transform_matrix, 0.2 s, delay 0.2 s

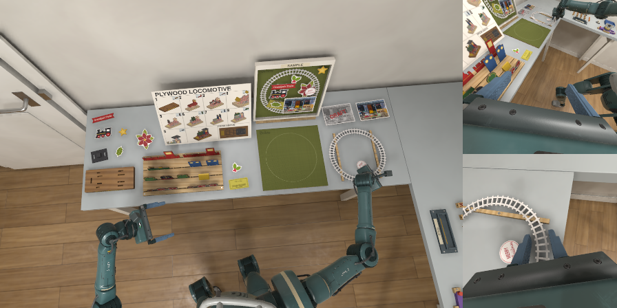R 291 -830 21, 2 -63 -78, -100 -5 1, 35. L 468 79 256, -7 -83 -55, -100 10 -1, 110. Base. Camera 274 -108 1398, 27 -12 -96, -42 -91 -1
right matrix: 0.039 -0.999 0.024 0.291 -0.778 -0.045 -0.627 -0.830 0.627 0.005 -0.779 0.021; gripper: 0.035
left matrix: -0.065 -0.995 -0.071 0.468 -0.550 0.095 -0.830 0.079 0.833 -0.014 -0.554 0.256; gripper: 0.110
base: 0.000 0.000 0.000

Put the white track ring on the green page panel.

right matrix: 0.038 -0.999 0.024 0.290 -0.778 -0.044 -0.627 -0.829 0.627 0.005 -0.779 0.021; gripper: 0.029
